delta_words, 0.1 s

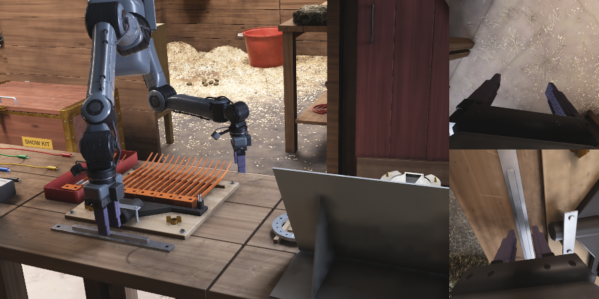R -319 676 1319, 0 100 0, 41 0 91, 35. L 8 861 2124, 0 100 0, -11 0 99, 94. Base. Camera 1561, -2 35 94, 100 6 0

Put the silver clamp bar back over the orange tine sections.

R down 10 near 1 tipaway 0 close 8 L right 0 B500500500
